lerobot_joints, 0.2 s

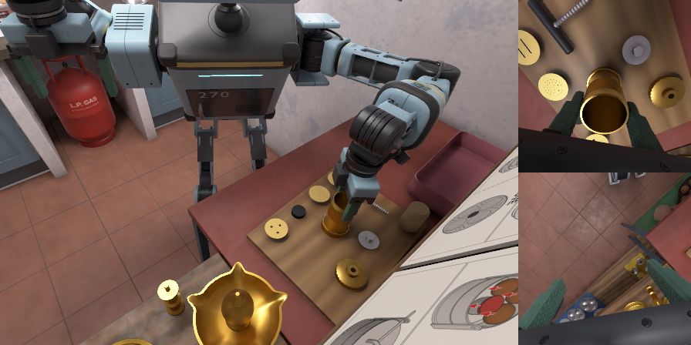R joints 19 137 44 103 139 -96 41, 410 -283 323, 0 0 -100, 0 100 0, 110. L joints 132 44 -88 98 97 -96 -42, 543 233 105, 1 -1 -100, 100 -10 1, 55. Torso joints 300. Base. Camera 911 -22 628, -67 11 -74, 11 99 5
{"right_j1.pos": 19.1, "right_j2.pos": 136.6, "right_j3.pos": 43.8, "right_j4.pos": 103.4, "right_j5.pos": 138.7, "right_j6.pos": -96.0, "right_j7.pos": 40.7, "right_grip.pos": 100, "left_j1.pos": 131.9, "left_j2.pos": 44.3, "left_j3.pos": -87.8, "left_j4.pos": 97.5, "left_j5.pos": 96.8, "left_j6.pos": -96.2, "left_j7.pos": -41.8, "left_grip.pos": 50, "t1.pos": 300.4, "forward.pos": 0.0, "left.pos": 0.0, "turn_left.pos": 0.0}

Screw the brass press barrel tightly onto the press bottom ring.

{"right_j1.pos": 18.3, "right_j2.pos": 136.4, "right_j3.pos": 43.4, "right_j4.pos": 104.3, "right_j5.pos": 138.2, "right_j6.pos": -94.9, "right_j7.pos": 40.9, "right_grip.pos": 100, "left_j1.pos": 129.4, "left_j2.pos": 44.4, "left_j3.pos": -87.6, "left_j4.pos": 97.9, "left_j5.pos": 95.0, "left_j6.pos": -95.2, "left_j7.pos": -63.2, "left_grip.pos": 42, "t1.pos": 308.3, "forward.pos": 0.0, "left.pos": 0.1, "turn_left.pos": 0.0}
